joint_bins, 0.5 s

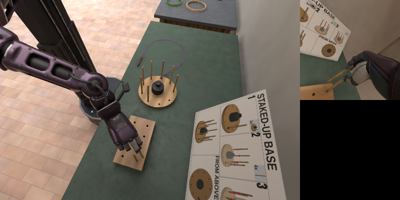R joints 70 84 -99 82 22 -38 94, 465 -607 201, 22 -24 -95, 65 -69 32, 19, tips 12 23 104, 20 52 105, 5 58 106, -9 34 55, -18 33 50. Torso joints 776. Base. Camera 518 -707 628, -5 51 -86, 99 11 1

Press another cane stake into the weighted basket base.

124 128 129 112 130 137 131 60 128 128 128 128 131 128 128 126 127 128 128 128 128 128 128 128 128 128 128
